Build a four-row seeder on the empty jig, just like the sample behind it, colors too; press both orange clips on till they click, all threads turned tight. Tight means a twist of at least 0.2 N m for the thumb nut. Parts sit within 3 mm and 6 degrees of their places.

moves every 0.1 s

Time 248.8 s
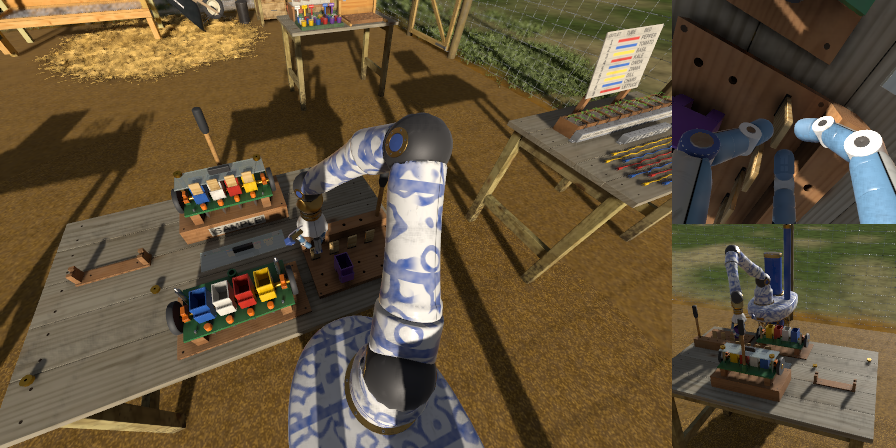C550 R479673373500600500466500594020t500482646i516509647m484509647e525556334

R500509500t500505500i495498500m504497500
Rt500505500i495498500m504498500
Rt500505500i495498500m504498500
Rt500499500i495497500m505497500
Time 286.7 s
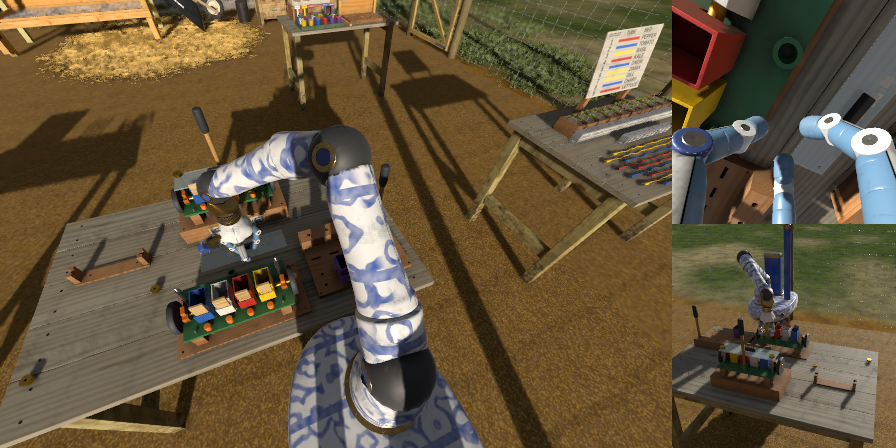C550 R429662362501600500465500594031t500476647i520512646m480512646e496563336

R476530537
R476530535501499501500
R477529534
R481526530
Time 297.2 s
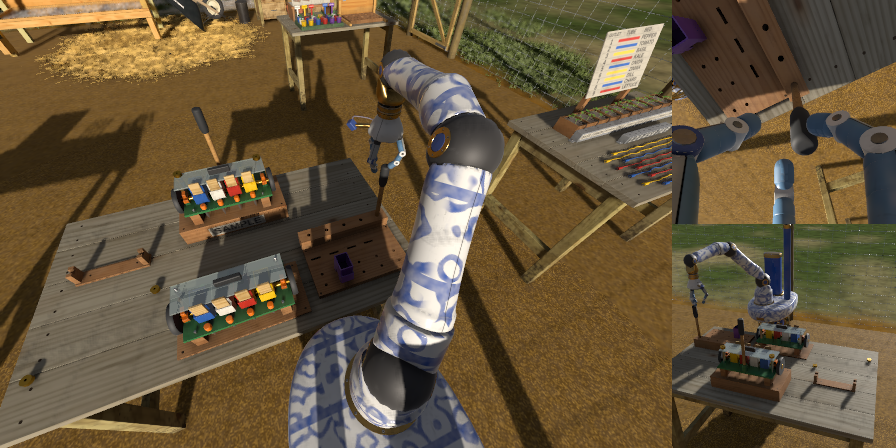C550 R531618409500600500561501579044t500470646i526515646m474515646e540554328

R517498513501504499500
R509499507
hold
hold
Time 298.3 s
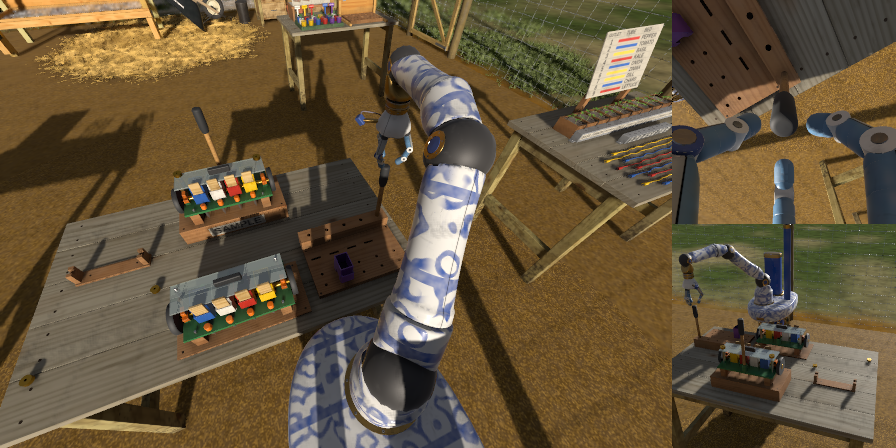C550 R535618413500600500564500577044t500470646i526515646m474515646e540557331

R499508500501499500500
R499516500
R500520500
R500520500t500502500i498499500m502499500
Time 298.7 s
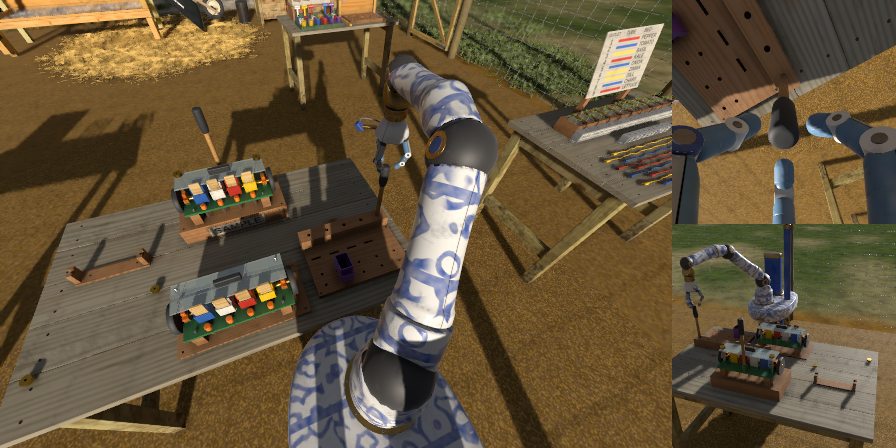C550 R535624413500600501564499577044t500470646i526515646m474515646e541557331

R500519500t500504500i496498500m504498500
R500516500
R501510499t500504500i496498500m504497500
Rt500504500i496498500m504497500
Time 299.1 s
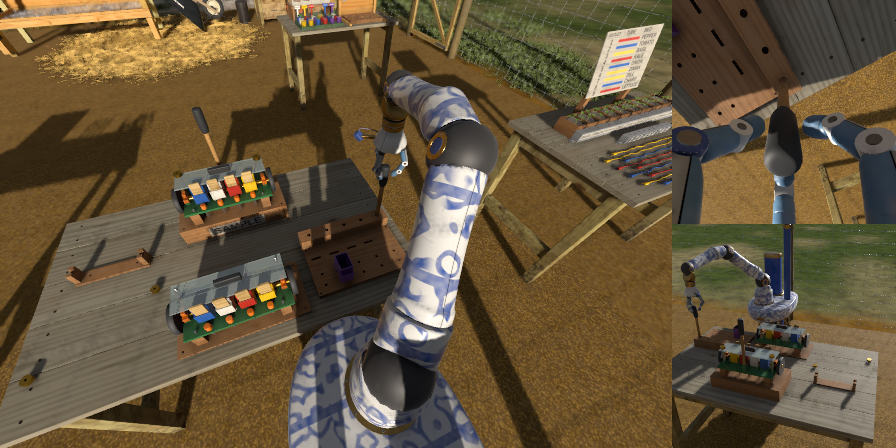C550 R535630413500600501564499577036t500474646i522513646m477513646e542557332

Rt500504500i496498500m504497500
Rt500504500i496497500m504498500
Rt500504500i496497500m504498500
Rt500504500i496497500m504498500
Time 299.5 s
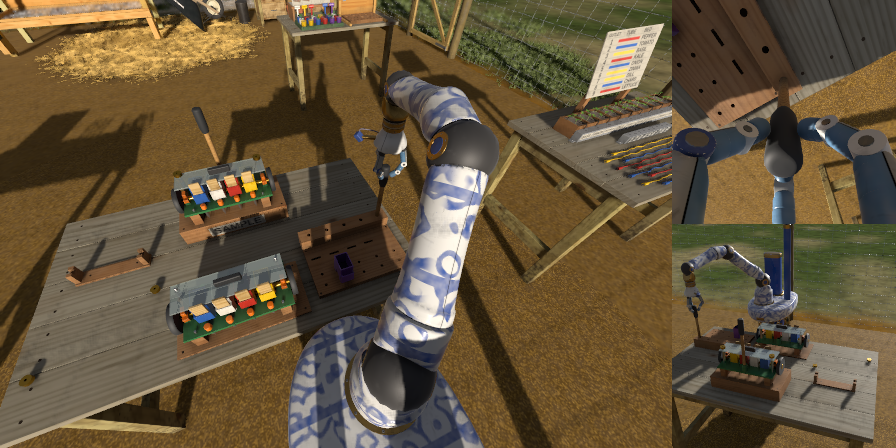C550 R535630413500600501564499577026t500479646i518511647m482511647e542557331

Rt500499500i501500500m502499500
Rt500510496i487492493m514492493
Rt500521489i473485482m526485482
Rt500530482i465480472m534480472
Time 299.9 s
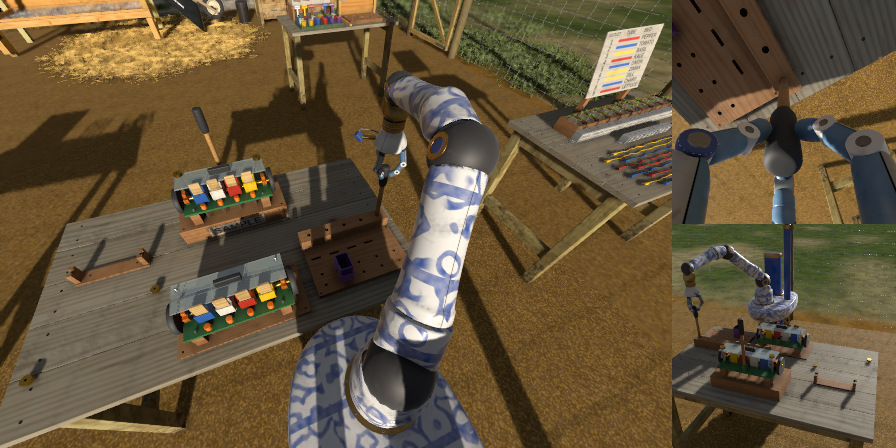C550 R535630413500600501564499577022t500480646i516509646m484509646e542557331

R500498500
R500488500t500528483
R500478500t500527483
R499472500
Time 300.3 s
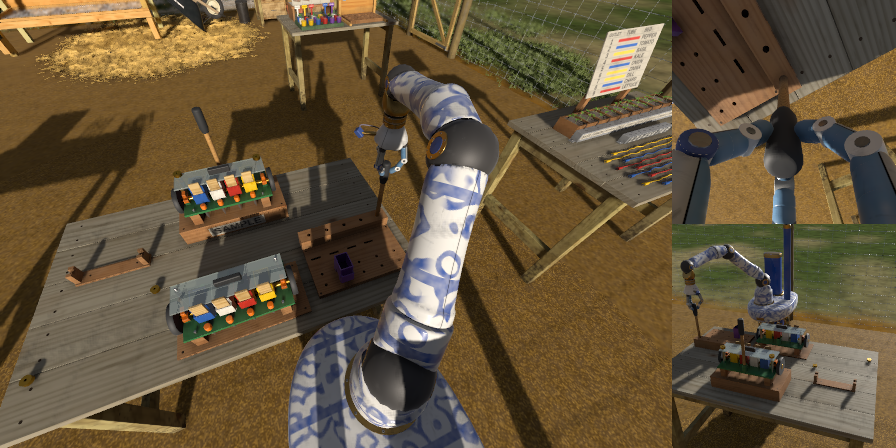C550 R535626413500600501564499577021t500481645i516509646m485509646e541557331

R499471500
R495472497e498497498
R488474493
R473481485
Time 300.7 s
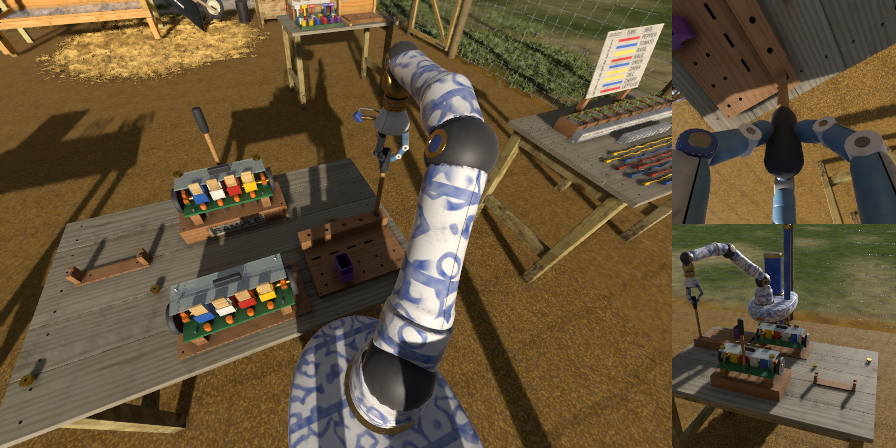C550 R533614411500600501564499577020t500482645i516509646m485510645e539555329

R459488478
R452492473
R452493472
R452494473
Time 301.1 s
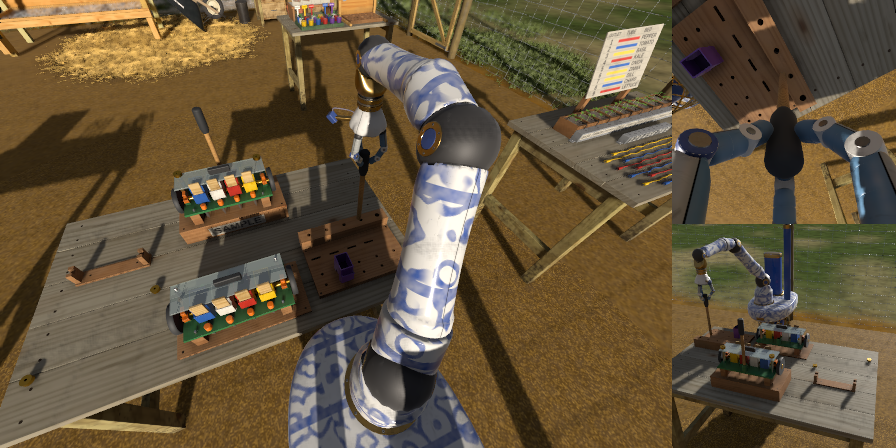C550 R514610402501600502563498577020t500482645i516509646m485510645e533546321

R452494473
R452495473e487489487
R451494472
R452494473
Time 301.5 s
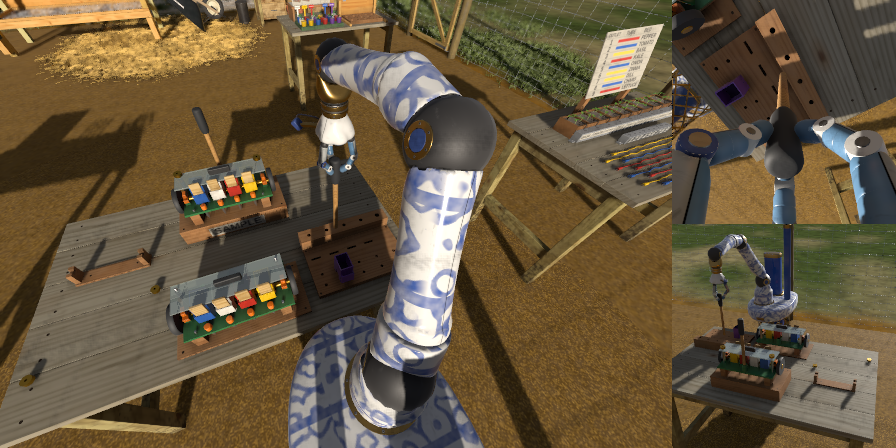C550 R494608390500600502564499577020t500482645i516509646m485510646e526541315

R452495473
R451495473
R452495473
R452495472
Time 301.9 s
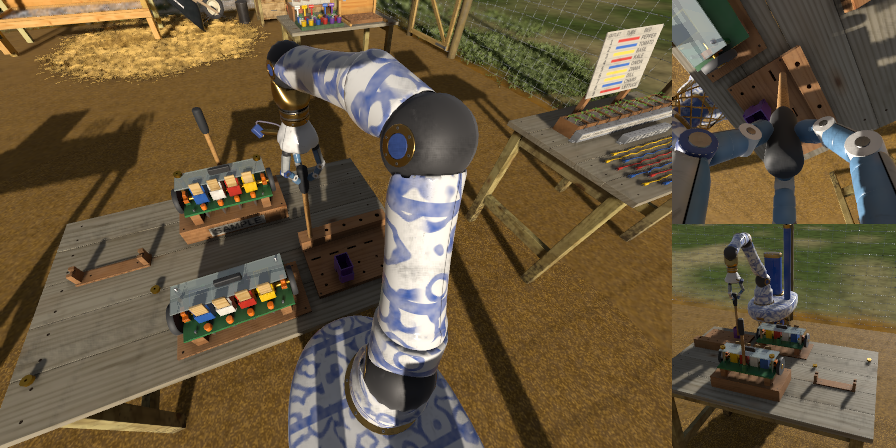C550 R473606379500600501564499577020t500482645i516509646m485510645e519539311

R452495472e486501500
R452495473
R452496473
R452496473
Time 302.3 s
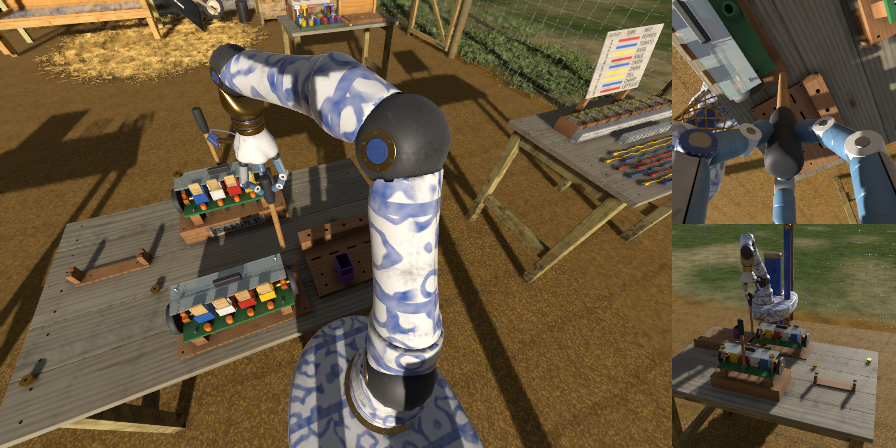C550 R452604368500600501564499577020t500482645i516509646m485510645e512539311

R451496472
R452497472t500526484i467480473m532479474
R454499473
R459501475
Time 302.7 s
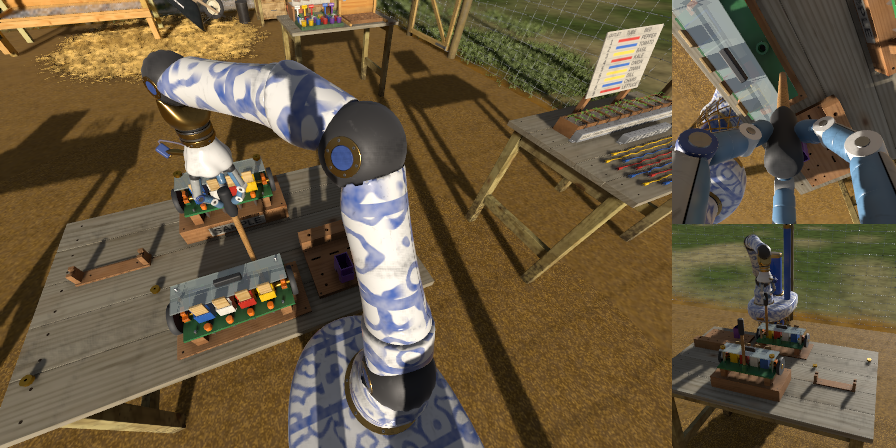C550 R432603356500600501564499577020t500482645i515509646m484509646e501542313

R465503478e480509506
R474503483
R481502488
R489501493
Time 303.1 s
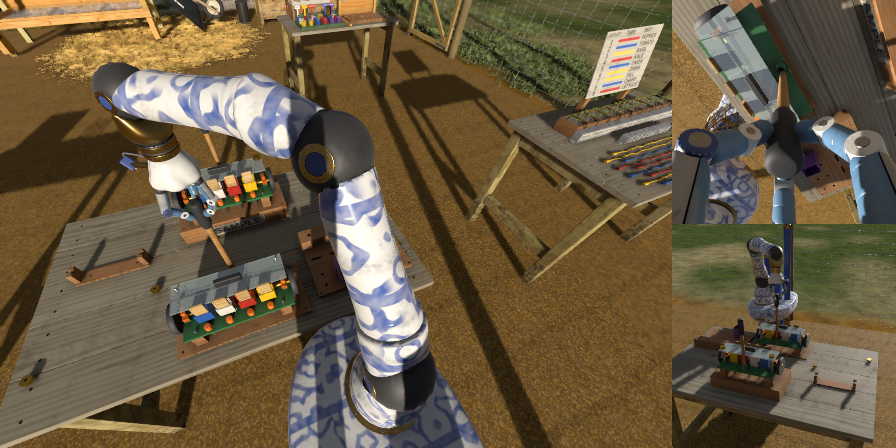C550 R420605349500600501564499577020t500482645i515509645m484509646e494545315

hold
hold
hold
hold
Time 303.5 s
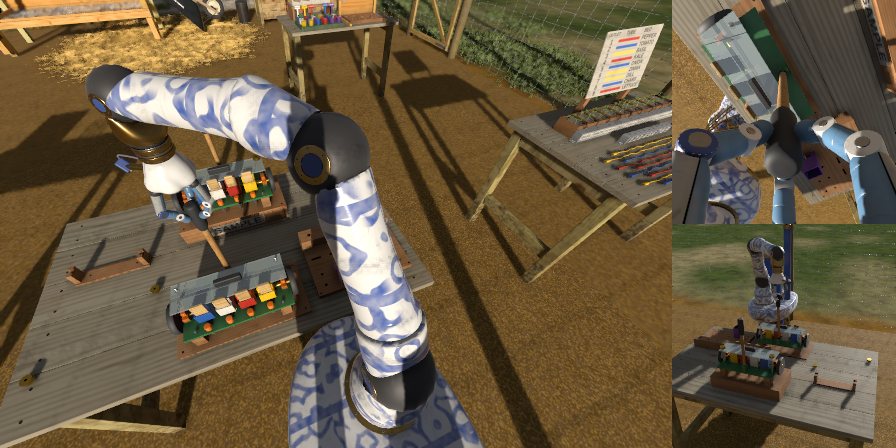C550 R419605348500600501564500577020t500482645i515509645m484509646e494545315

R500502500
R500504501
R500505502500500499500
R500505501
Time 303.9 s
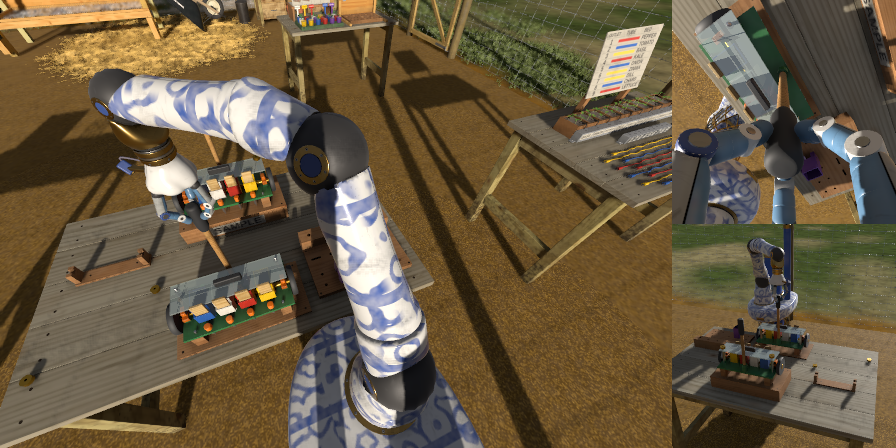C550 R419606349500600501564499577020t500482645i515509645m484509646e493546315

R500506500
R500506500
R500505500
R500505500
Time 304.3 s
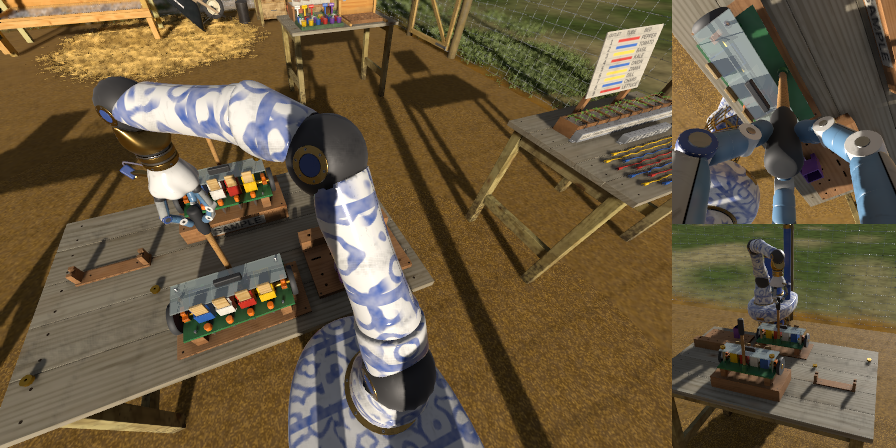C550 R419609349500600501564499577020t500482645i515509645m484509646e493546315

R500505500
R500505500
R500506500
R500506500
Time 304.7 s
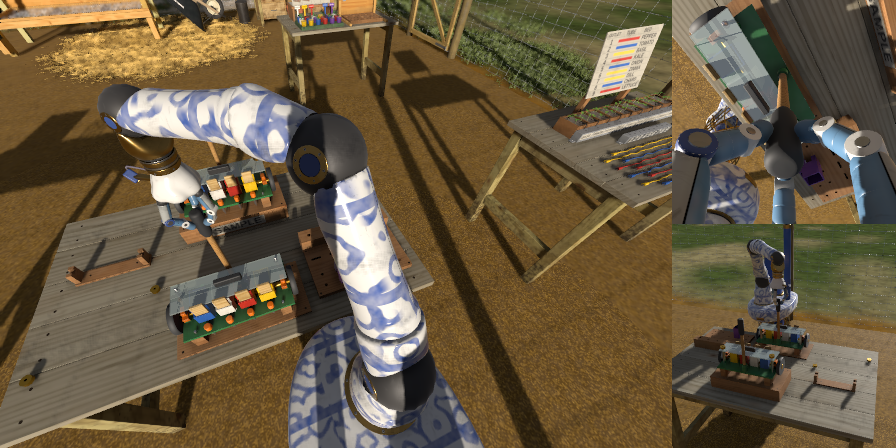C550 R419612349501600501564499577020t500482645i515509645m484509646e493546316

R501505500
R501505500
R500505500
R500505500
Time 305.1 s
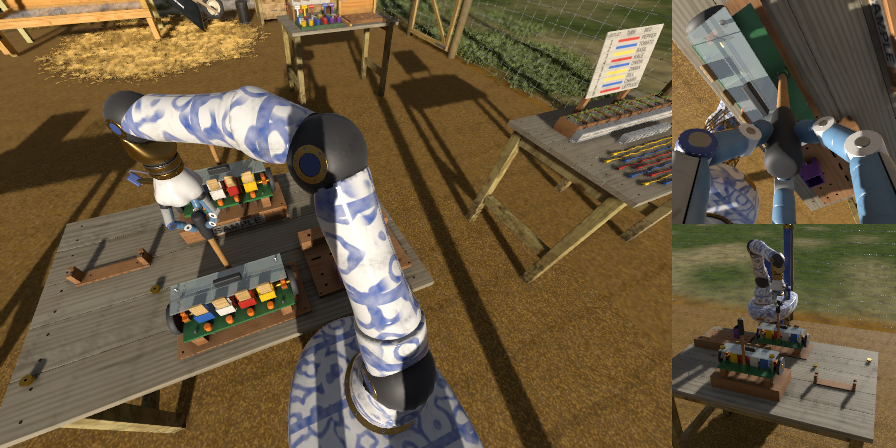C550 R419614349500600501564499577020t500482645i515509645m484509646e493546316

R500505500
R500505500i468479473
R500505500
hold
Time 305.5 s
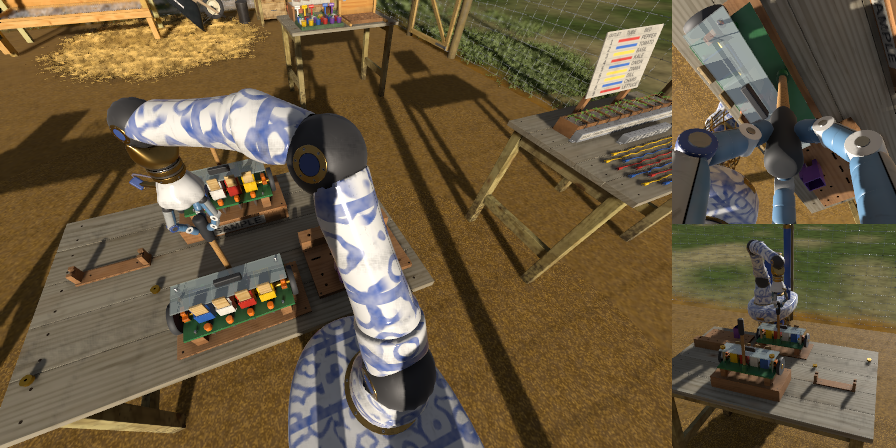C550 R419616349500600501564499577020t500481645i516509645m485509645e493547316

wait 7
Rt500517491i479486486m521486486
R500501500t500503499i496497499m504497499
Rt500499500i501500500m499500500
Rt500499500i501501500m499501500
Rt500499500i501501500m499501500
R500499500t500498500i501501500m498501500
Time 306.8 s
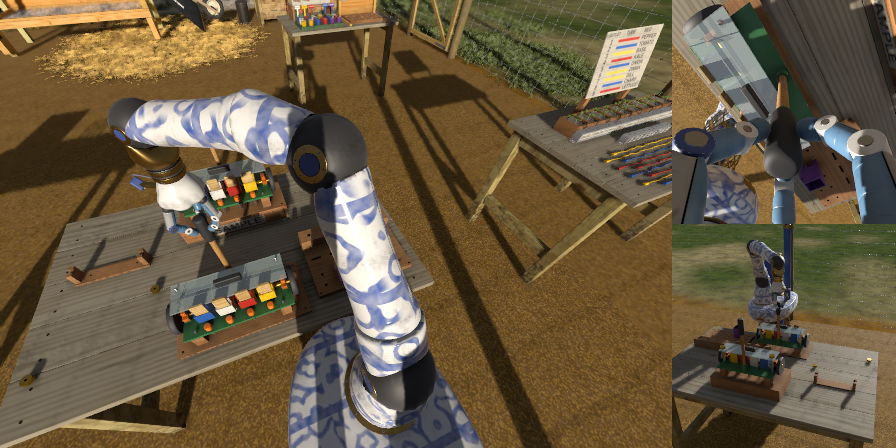C550 R419616349500600501564499577026t500478646i518510646m482510646e493547316

R501491500t500492500i507504500m492504500
R500483499t500491500i509505500m491505500
R500478499t500494500i507504500m493504500
R500477500m497502500
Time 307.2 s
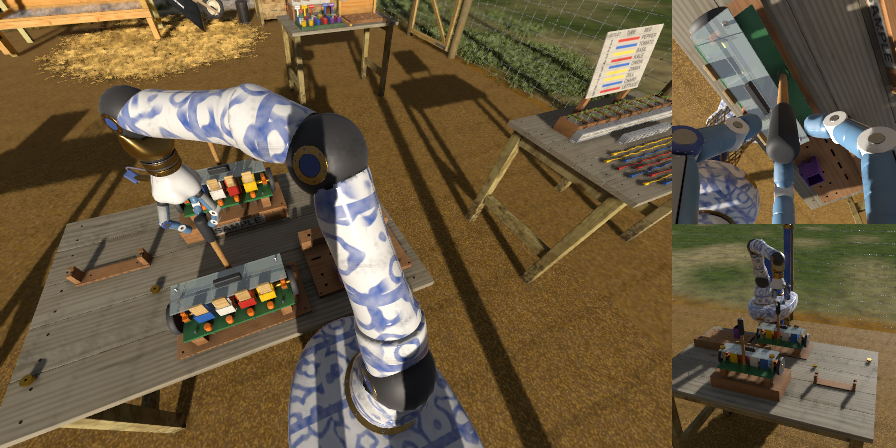C550 R419610348500600501564499577043t500470646i525514646m475515646e493546315

R500476501
R501477501
R501485500
R500493500
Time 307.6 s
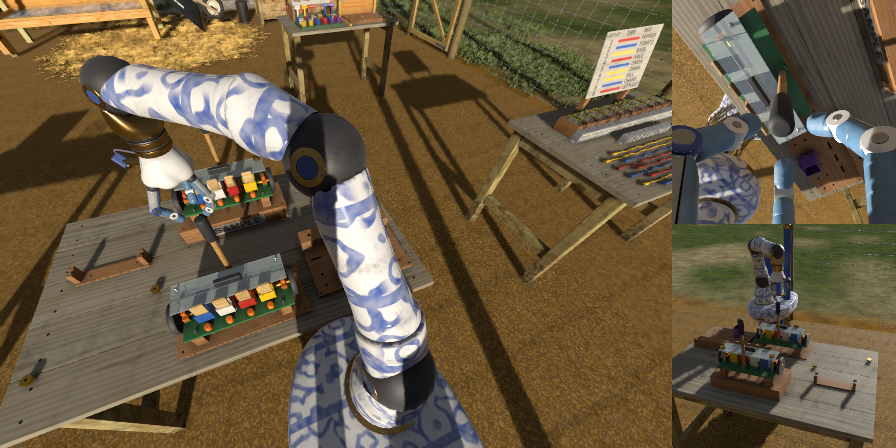C550 R419602349500600501564499577044t500470646i526515646m474515646e492545314

hold
hold
hold
hold
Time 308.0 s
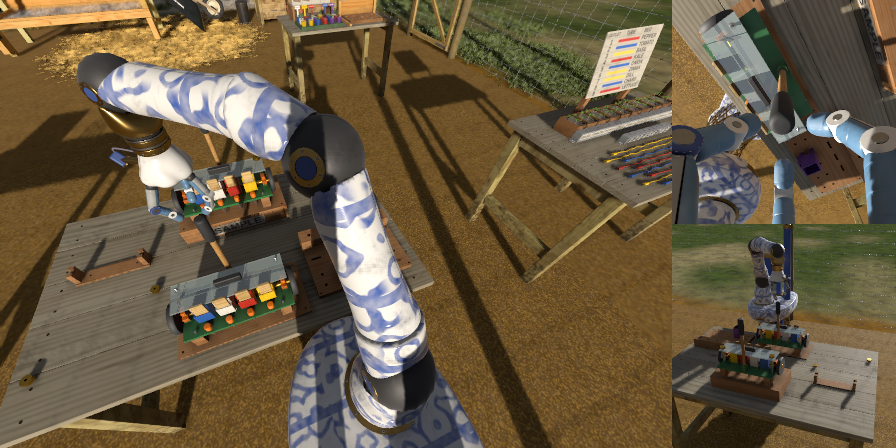C550 R419601349500600501564499577044t500470646i526515646m474515646e492546314

hold
B500502500
B500507500
B500513500
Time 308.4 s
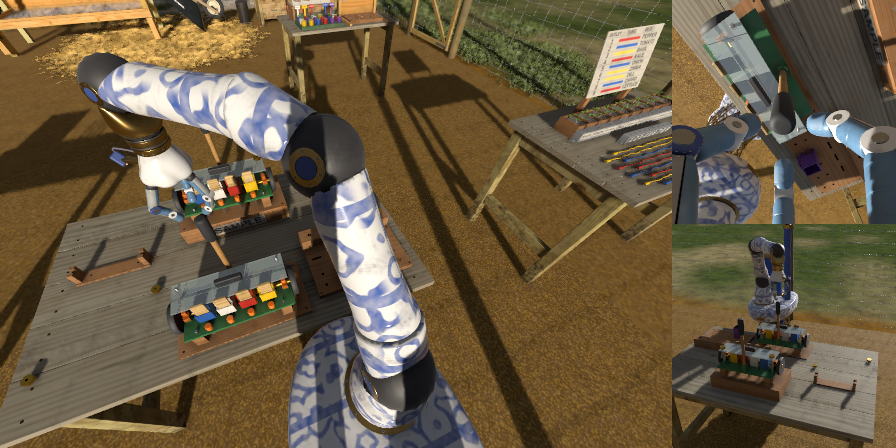C550 R419601349500600501564499577044t500470646i526515646m474515646e492546314

R499500499 B500519500
B500524500
B500530500
B500535500
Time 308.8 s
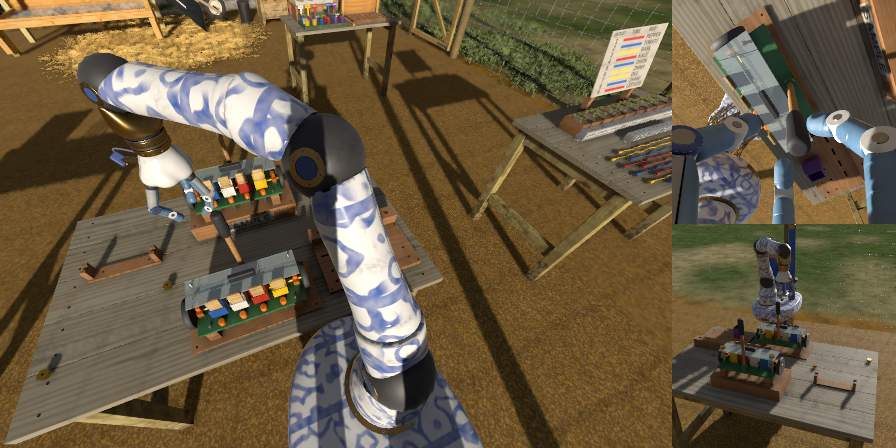C550 R419601349500600501564499577044t500470646i526515646m474515646e492546314

B500540500
B500544500
B500548499
B500550499
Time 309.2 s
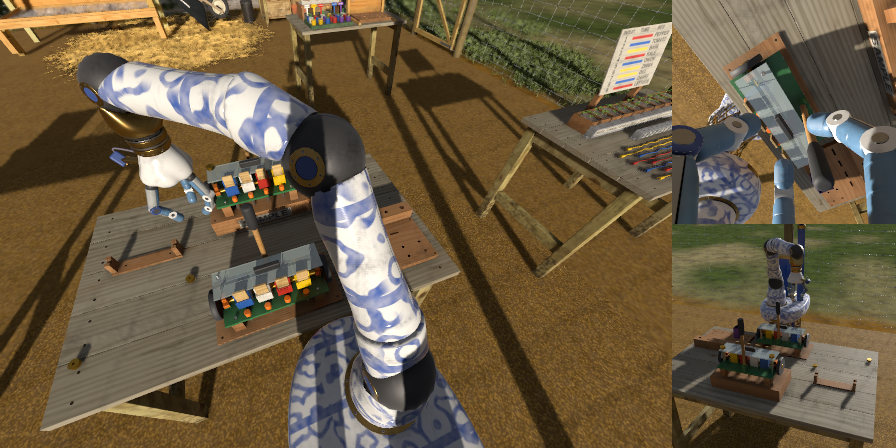C550 R419601349500600501564499577044t500470646i526515646m474515646e492546314

B500552500
B500552500
B501553500
B501552500
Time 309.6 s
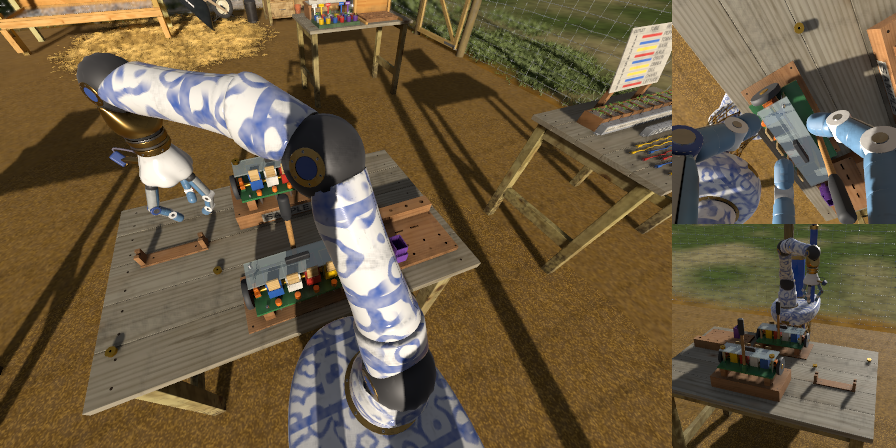C550 R419601349500600501564499577044t500470646i526515646m474515646e490546313

B500552500
B500549500
B500547500
B500543500
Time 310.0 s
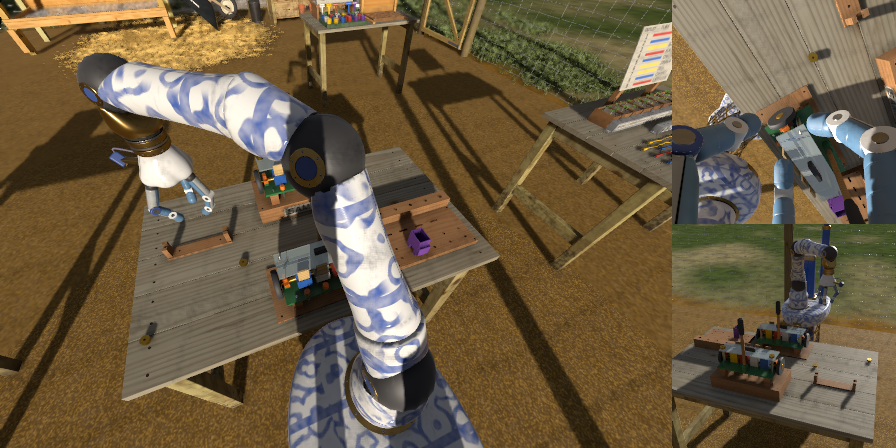C550 R419601349500600501564499577044t500470646i526515646m474515646e492546314

B500539499
B500534500
B500529500
B500523500
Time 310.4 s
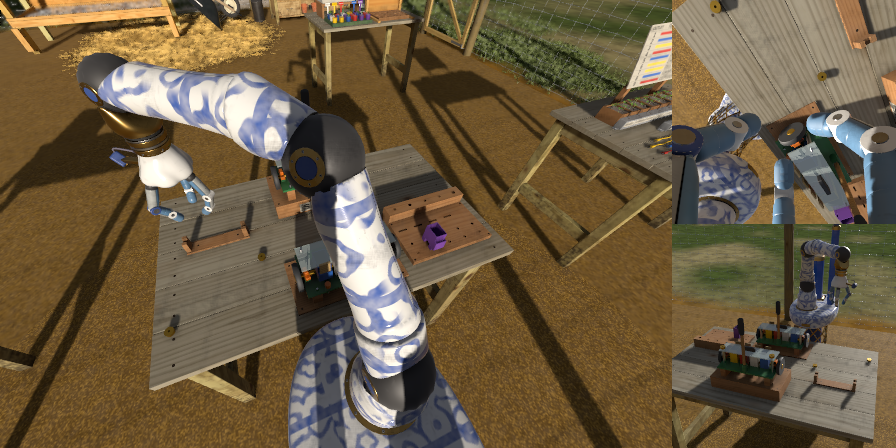C550 R419601349501600501564499577044t500470646i526515646m474515646e493546314

B500518500
B500512500
hold
hold
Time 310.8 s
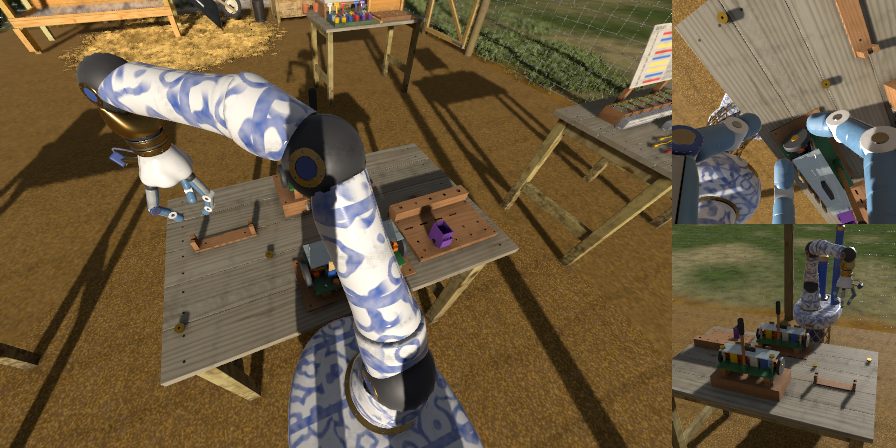C550 R419601349501600501564499577044t500470646i526515646m474515646e493546314

hold
hold
hold
hold
